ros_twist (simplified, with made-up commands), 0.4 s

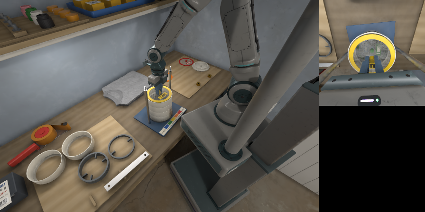R 366 235 197, -1 0 -100, 42 -91 0, 15. Base. Camera -195 511 736, 62 -30 -73, -47 -88 -3

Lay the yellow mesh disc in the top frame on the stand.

twist: {linear: {x: 0.000, y: 0.000, z: -0.026}, angular: {x: 0.00, y: 0.00, z: 0.00}}
gripper: {position: 0.000}
cmd_vel: {linear: {x: 0.000, y: 0.000}, angular: {z: 0.000}}
